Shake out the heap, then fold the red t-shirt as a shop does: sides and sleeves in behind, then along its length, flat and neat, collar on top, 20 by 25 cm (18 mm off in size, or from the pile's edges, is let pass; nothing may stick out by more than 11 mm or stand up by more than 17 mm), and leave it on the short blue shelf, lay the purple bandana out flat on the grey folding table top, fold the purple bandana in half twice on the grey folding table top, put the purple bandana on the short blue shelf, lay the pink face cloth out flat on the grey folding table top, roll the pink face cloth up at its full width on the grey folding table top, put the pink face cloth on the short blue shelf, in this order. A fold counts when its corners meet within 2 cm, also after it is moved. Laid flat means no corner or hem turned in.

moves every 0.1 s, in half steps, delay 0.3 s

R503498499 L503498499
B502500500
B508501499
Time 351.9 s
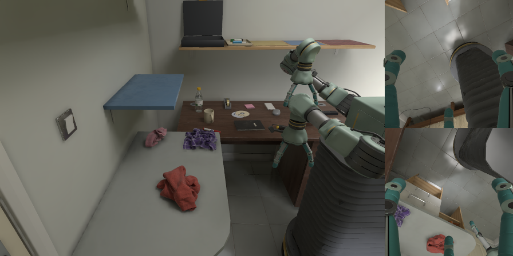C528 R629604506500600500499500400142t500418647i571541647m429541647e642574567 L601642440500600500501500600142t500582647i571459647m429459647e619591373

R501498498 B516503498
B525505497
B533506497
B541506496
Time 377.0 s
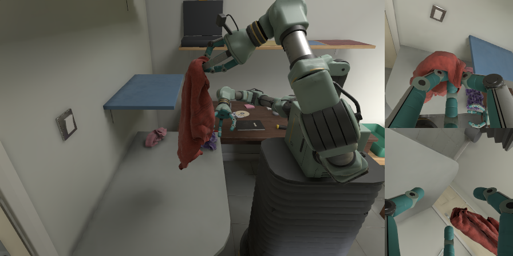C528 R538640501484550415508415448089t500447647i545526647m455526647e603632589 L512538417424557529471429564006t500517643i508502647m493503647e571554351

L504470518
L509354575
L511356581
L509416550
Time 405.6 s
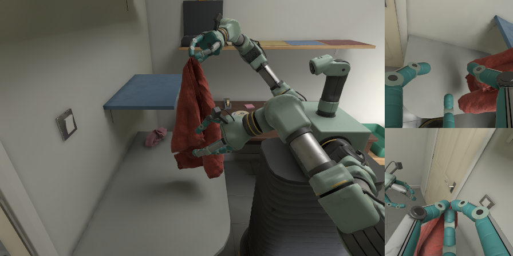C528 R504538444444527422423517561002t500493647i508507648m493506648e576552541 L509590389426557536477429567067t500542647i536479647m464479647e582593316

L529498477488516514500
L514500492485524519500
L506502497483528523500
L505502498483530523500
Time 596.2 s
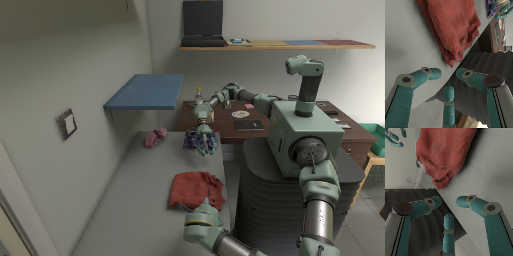C528 R520669493511564424512575565029t500477647i520512647m480511646e565618584 L515670395519564575495425566029t500522647i519489646m480489646e564632314

R502500501
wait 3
B499500500
B492500500
B478500500
B461500500
B448500500
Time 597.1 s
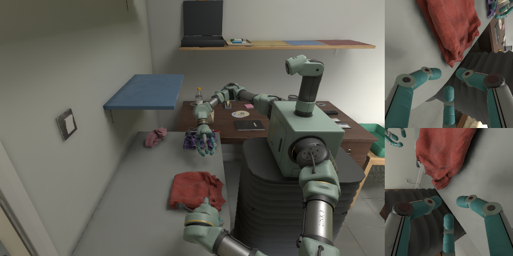C528 R520670493511564424512575565029t500477647i520512647m480511646e565619584 L515670395519564575495425566029t500522647i519489646m480489646e564632314

B441500499
B440500499
B445500499
B455500500
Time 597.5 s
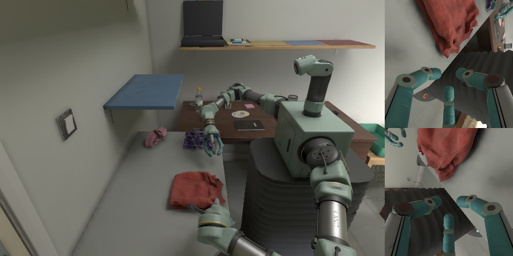C528 R529670492511564424512575565029t500477647i520512647m480511646e579618584 L524670395519564575495425566029t500522647i520489646m480489646e578631313

B469500500
B485500500
R496500500
hold
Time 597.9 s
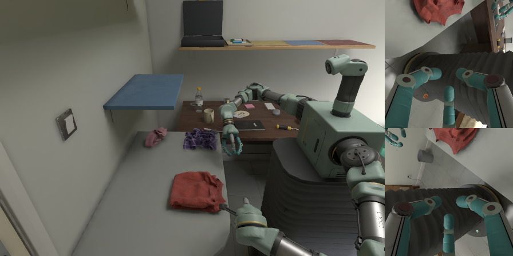C528 R554669491511564424512575565029t500477647i520512647m480511646e600619582 L549669393519564575495425566029t500522647i519489646m480489646e599632312

hold
hold
hold
hold
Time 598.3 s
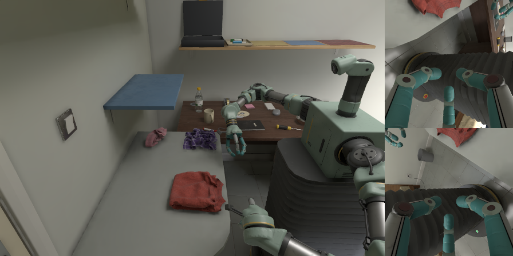C528 R559670490511564424512575565029t500477647i520512647m480511646e604619581 L554670393519564575495425566029t500522647i519489646m480489646e602632312

hold
hold
hold
hold
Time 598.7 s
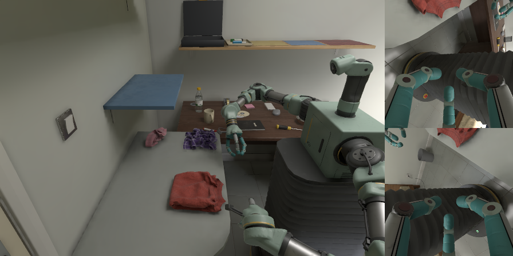C528 R559669490511564424512575565029t500477647i520512647m480511646e604619582 L554669393519564575495425566029t500522647i519489646m480489646e603632311

hold
R501496498502506496500t500498500i501501500m499501500 L501496503497494496500t500502500i502499500m499499500
R497496494504514493500 L497496505495486493500
R495494488507526488500t500499500m499501500 L493494508491474488500i501499500m499499500
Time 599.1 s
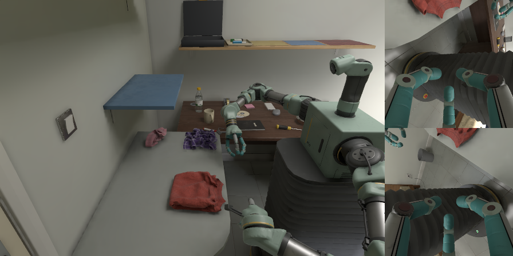C528 R559670490511564424512575565029t500477647i520512647m480511646e604619581 L554670393519564575495425566029t500522647i519489646m480489646e603632311

R492494485510534485500i501500500 L492494511489466487500
R492492482512540482500 L491492513486462483500
R490492481512540482500 L491492513486460483500
R490494481511540479500 L489494512485460481500
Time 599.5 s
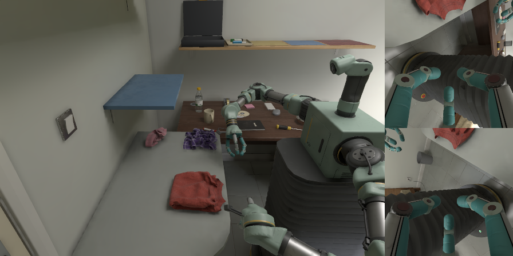C528 R558670489508565425519573565032t500476647i520512647m480512647e604618581 L553669394516565574488427567032t500524647i521488646m479488646e603632311

R490494481511542479500 L488494514485460481500
R490494481511542479500 L490494515485460481500
R490494481512542482500 L490494515486460483500
R489494483512542482500e472468480 L491494513486458483500
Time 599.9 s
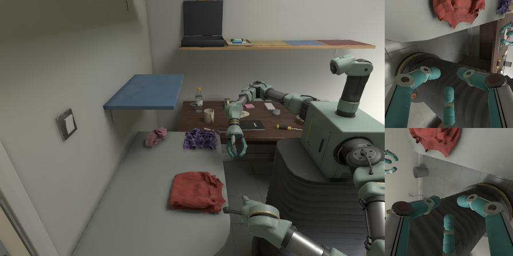C528 R556669486499570429541566563032t500476647i521512647m479512647e603615581 L551669396507570571466435568032t500524647i521488646m479488646e603630311

R490494481513542480500e466464475 L490494515485458482500
R489494483511542479500e468464476 L490496515485458481500
R490496481511542479500 L490496515485460481500
R489496483511542479500 L490496515485460481500
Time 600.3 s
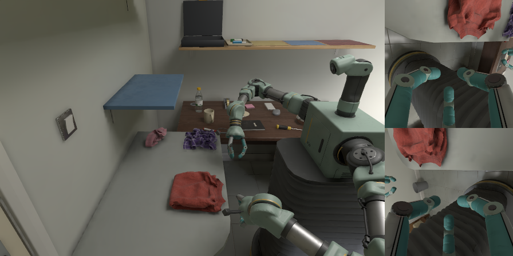C528 R554669483490575435563555555032t500476647i521512647m479512647e599610578 L549668398498575566444445562033t500524647i521488646m479488646e601630312

R490496481513542480500 L490496515485460481500
R490496481513542480500 L491496516485460481500
R490496481513542480500 L491496513486460483500
R489496483513542480500 L490496515486460483500
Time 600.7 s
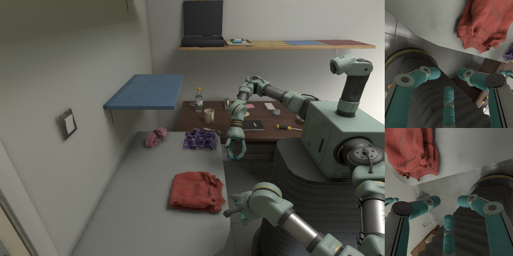C528 R551668481485581443580543541032t500476647i521512647m479512647e594605574 L546668400492581558425457551033t500524647i521488646m479488646e597629314

R489496483511542481500 L490496515486460483500
R489496483511542481500 L490496515487458482500
R487498482508542481500 L490496515489458483500
R487498482507542483500e467480457 L490498515491456484500
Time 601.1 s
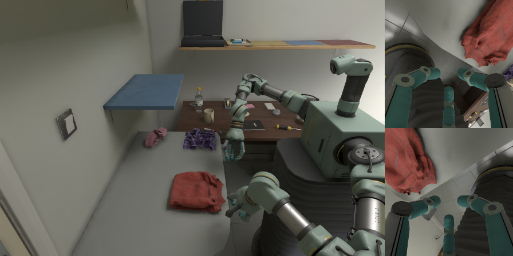C528 R549668478483587454593530522032t500476647i521512647m479512647e587600568 L544668402489587548411469535033t500524647i521488646m479488646e591629317

R487500482506544485500 L489500517492456485500
R488500480506544485500 L489500517494456485500
R488502480504544484500 L489502517494456485500
R485502481503544486500 L489502517494456485500
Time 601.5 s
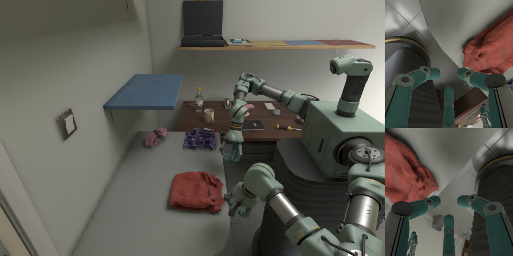C528 R547668475483591463598519500032t500476647i521512647m479512647e581597561 L542668404487591539403481513033t500524647i521488646m479488646e585629322

R485506481503544486500 L491504516494456485500
R485506481503546486500 L491504516494456485500
R485506481503546486500 L491506516494456485500
R487506482503544486500 L489508517494454485500
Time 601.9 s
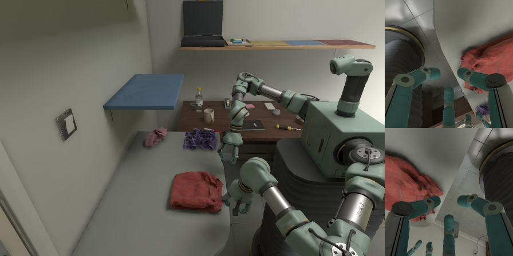C528 R544669472482593469597511478032t500476647i521512647m479512647e576595554 L540669406486593533401489491033t500524647i521488646m479488646e580629326

R487508482503544486500 L489508517494454485500
R487510482503544486500 L489508517494456485500
R485510481503544486500 L490510515493456487500
R485512482503544486500 L491510516494456485500
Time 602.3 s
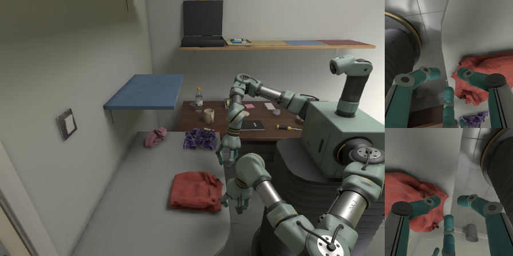C528 R541670469483596476587503451032t500476647i521512647m479512647e572596547 L538671409487596526407497463033t500524647i521488646m479488646e575630331

R485512482504544484500e478506456 L490512515493456487500
R486512483504544484500 L489510517494456485500
R486512483503544486500 L490512518495456488500
R489510487504538489500 L492510514495462488500
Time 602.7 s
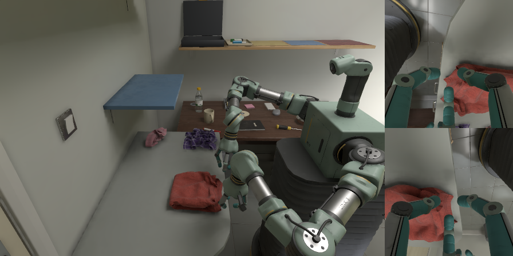C528 R539673466486597482572497430032t500476647i521512647m479512647e568597541 L536673411489598519420503440033t500524647i521488646m479488646e570630337

R492508489502530492500 L496508511496470491500
hold
R499500497501508498500 L501500503499492497500
hold
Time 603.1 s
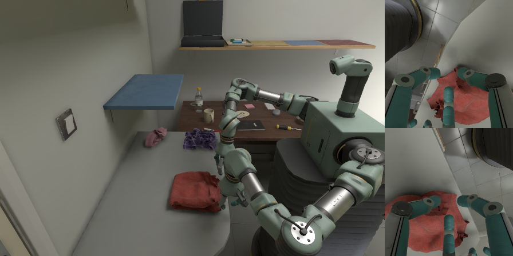C528 R536675463491599487554494416032t500476647i521512647m479512647e565598534 L534675413492599515436506424033t500524647i521488646m479488646e566632343

hold
hold
hold
hold
